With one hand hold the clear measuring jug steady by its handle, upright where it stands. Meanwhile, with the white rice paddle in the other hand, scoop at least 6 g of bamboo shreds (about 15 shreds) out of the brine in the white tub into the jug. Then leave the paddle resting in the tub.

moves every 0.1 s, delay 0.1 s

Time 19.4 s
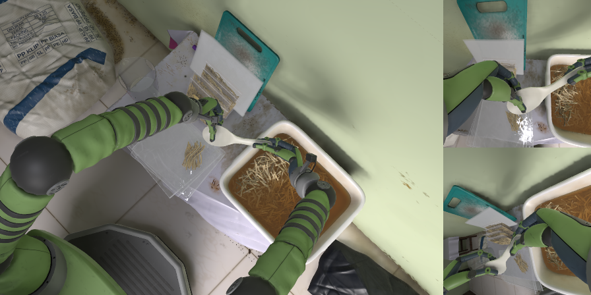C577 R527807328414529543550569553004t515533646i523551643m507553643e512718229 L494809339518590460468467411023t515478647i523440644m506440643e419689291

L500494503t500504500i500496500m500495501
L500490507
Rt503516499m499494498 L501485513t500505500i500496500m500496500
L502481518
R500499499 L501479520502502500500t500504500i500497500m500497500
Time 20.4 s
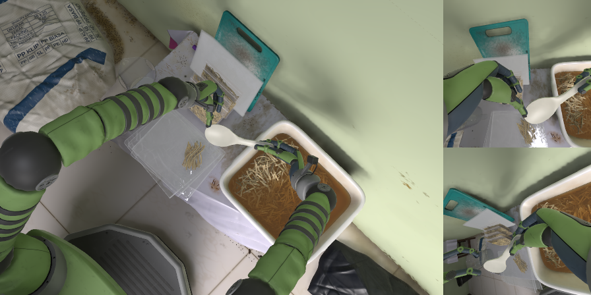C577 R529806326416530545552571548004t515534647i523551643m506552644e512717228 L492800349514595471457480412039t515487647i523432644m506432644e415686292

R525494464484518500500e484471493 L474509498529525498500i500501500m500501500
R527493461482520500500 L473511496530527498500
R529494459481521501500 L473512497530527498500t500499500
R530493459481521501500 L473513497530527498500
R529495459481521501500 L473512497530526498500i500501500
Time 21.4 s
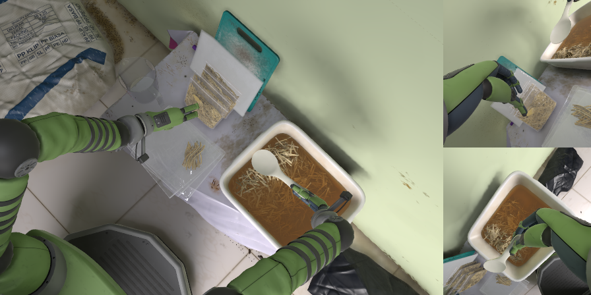C577 R553806294448557564557579475004t515534647i523551643m506552644e498698226 L470810352527586543410538480035t515484647i523434644m506434644e406684297

R525509466483519501500 L471515499529526498500m500501500
R525509466483518501500 L470515499530526498500
R524508468484517501500 L470515501530526498500
R521507471485516500500 L470516502530527498500
R517506476488513500500 L470516502530527498500t500499500i500501500m500501500
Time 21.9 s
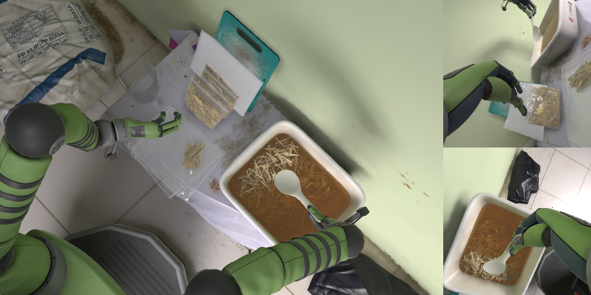C577 R566811278466573559542568440004t515533646i523551643m506552644e494703234 L458816353553558561415537539033t515483647i523435644m506435644e413699312

R513504483491510500500 L470516503530527497500
R508503490495506500500 L470516503529526498500t500498500i500501499e501544534
L471516505528526498500t500499500i500501500e484537538
L474517507526523498500e472529538
L478520511522520498500e468528536
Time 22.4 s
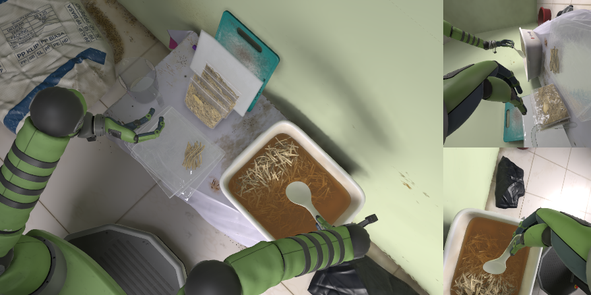C577 R570813274471578555536563431004t515533646i523551643m506552644e494706237 L448821355576533556437516576030t515482647i523436644m506436644e414714324

R500499499 L484524514517514499500e476530529
L489528519511509500500
L494530520
L497529520502502500500
R499499499 L499524517
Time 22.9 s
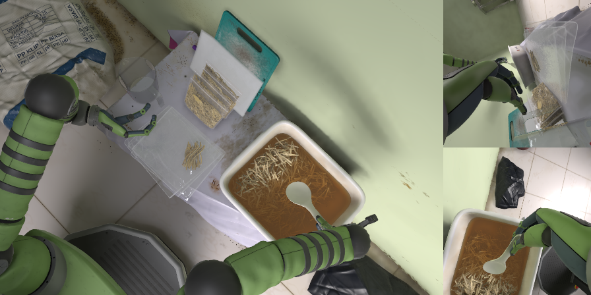C577 R570813274471578555536563431004t515533646i523551643m506552644e494706237 L443834362586521547452501588030t515482647i523437644m506436644e405730338

L500517512
L499510508
hold
hold
hold
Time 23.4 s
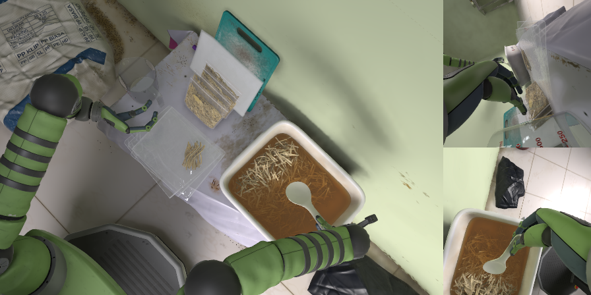C577 R570813274471578555536563431004t515533646i523551643m506552644e494706237 L442839366586521547452501588030t515482647i523437644m506436644e404736340

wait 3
L501499499
hold
hold
L502499502
L505499505500501500500
L509499510
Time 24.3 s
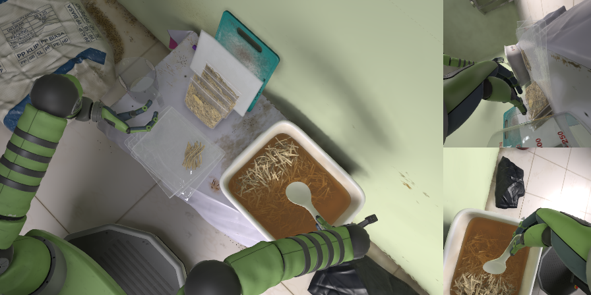C577 R570813274471578555536563431004t515533646i523551643m506552644e494706237 L443839366586521547452501588030t515482647i523437644m506436644e404736340

L512499513500502500500
L513498514
L512499513e505505499
L510499510t500496500i500503499m500501499
L508499508t500498500i500502500m500502500
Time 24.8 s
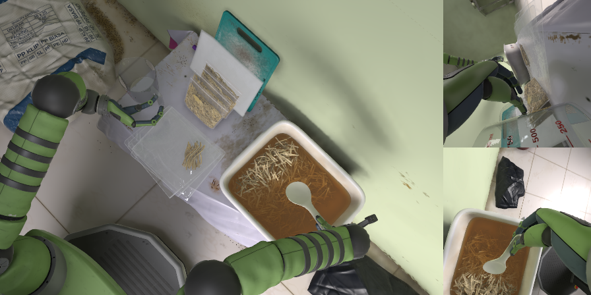C577 R570813274471578555536563431004t515533646i523551643m506552644e494706237 L448839372587521545454501589030t515482647i523437644m506436644e406737339

L505499505t500498500i500501500m500501500
Lt500495501i500503500m500502500
L501499501t499500500i501500500m501500500
Lt500497500i500501500m500501500
Lt500500499i500502500m500502500
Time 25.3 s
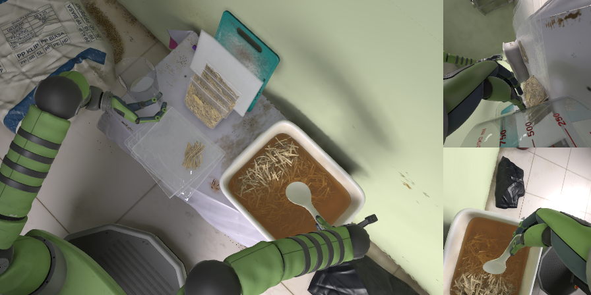C577 R570813274471578555536563431004t515533646i523551643m506552644e494706237 L450839374587521545454501589024t515477647i523440644m506438643e406737339

L500499499t500498499i500503500m500505500
Lt500498500m500501500
Lt500499500m500501500
Lt500499500
Lt500496500i499502499m500502500
Lt500498500i500502500
Li500500501m500500501
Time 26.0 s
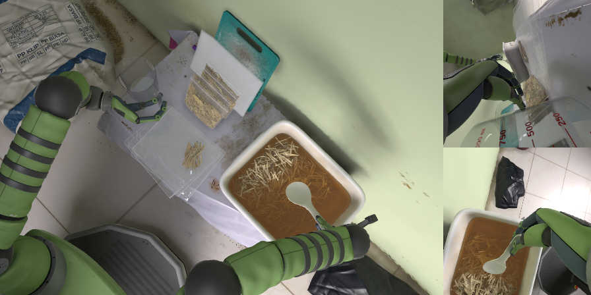C577 R570813274471578555536563431004t515533646i523551643m506552644e494706237 L450839374587521545454501589015t515473647i523444643m506442643e406737339

Lt500496500i500502500m500501500
Lt500493500i499504499m500502499
Lt500494500
hold
hold
Lt500496500i500504499m500502500
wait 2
Lt500495499i499504498
hold
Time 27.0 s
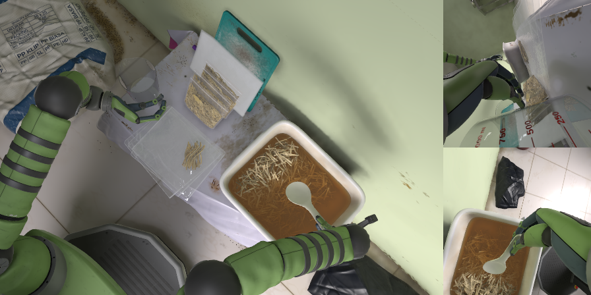C577 R570813274471578555536563431004t515533646i523551643m506552644e494706237 L450839374587521545454501589009t515469647i523446644m506445643e406737339

hold
hold
R499502500499500500500
R499506501
R497512504497501499500
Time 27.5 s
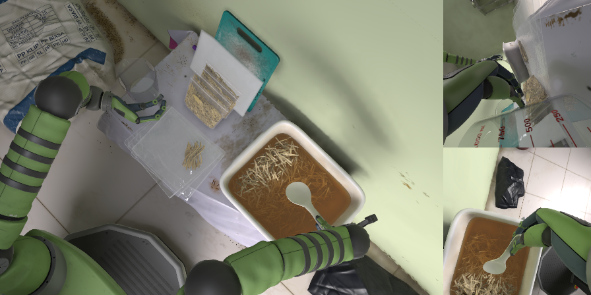C577 R570814274471578555536562431004t515533646i523551643m506552644e494706237 L450839374587521545454501589008t515469646i523445643m506445643e406737339

R496517506496502499500
R494523508494502498500
R494527509494502499500
R493528510496502499500
R493527511499502501500
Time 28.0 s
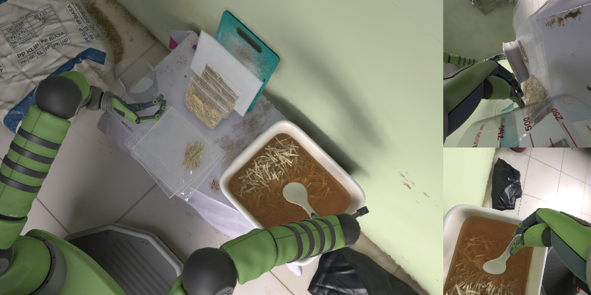C577 R568823277473583550535556425004t515533646i523551643m506552644e492712242 L450839374587521545454501589008t515468646i523445643m506445643e406737339

R492524511503502502500m500493497
R492522512507501504500e511513501
R492520513510500506500 Li500505499m500502499
R492519514511500506500
R491517515511500506500
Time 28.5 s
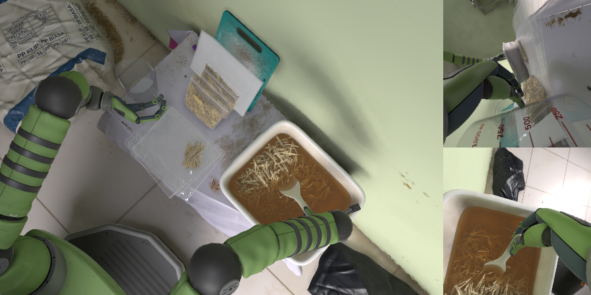C577 R564834283469576557531565430004t515533646i523551643m506552644e497719244 L450839374587521545454501589008t515469646i523446644m506445643e406737339

R490515516510500505500
R490513517509500505500
R489511519508500504500
R490510518507500504500
R490509517506500503500
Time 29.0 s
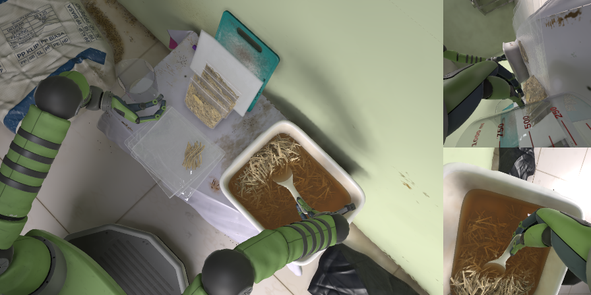C577 R560839290465567566526574439004t515533646i523551643m506552644e501722242 L450839374587521545454501589008t515469646i523446644m506445643e406737339

R491508515505500503500
R492507512505500502500
R493506511504500502500
R494505509504500502500
R496503507503500502500t501517498i498488495
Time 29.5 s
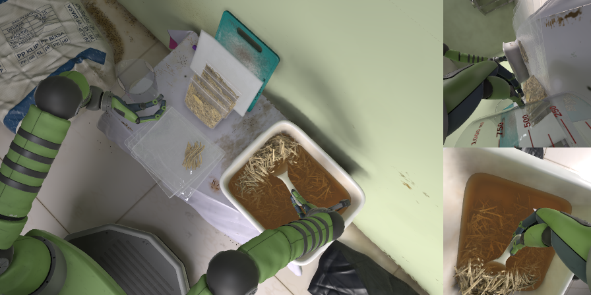C577 R557842297463560570523580444004t515533646i523551643m506552644e504724241 L450839374587521545454501589008t515469646i523446644m506445643e406737339

R497502504503500502500
R498500502504500502500 Lt501495500i499505498
R499499500505500503500
R500498499507500504500
R501498498509500505500
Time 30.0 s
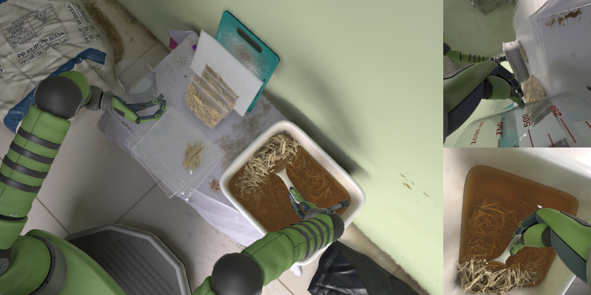C577 R556842298461555574521583448003t515533646i523551643m506552644e506725240 L450839374587521545454501589008t515469646i523446644m506445643e406737339

R501498497511500505500
R501498497511500505500
R501498496511500506500
R501499496511500506500
R502498495511500506500e519510485
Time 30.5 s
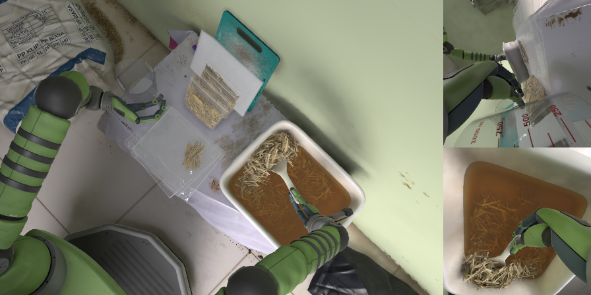C577 R557841298457541580514591461003t515534646i523551644m506553644e513726233 L450839374587521545454501589008t515469646i523446644m506445643e406737339

R502496495511500506500
R502491495510500505500
R503486494509500505500
R503480494507500504500
R503476493505500503500
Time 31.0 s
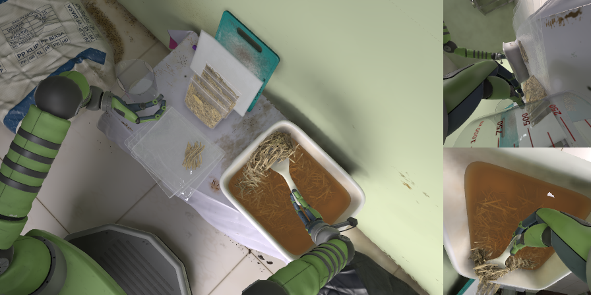C577 R557837296455526585508596474003t514534646i523551644m506553644e519728227 L450839374587521545454501589008t515469646i523446644m506445643e406737339

R503474493504500502500
R503473493504500502500
R502475494
R502477494503500502500
R501483496
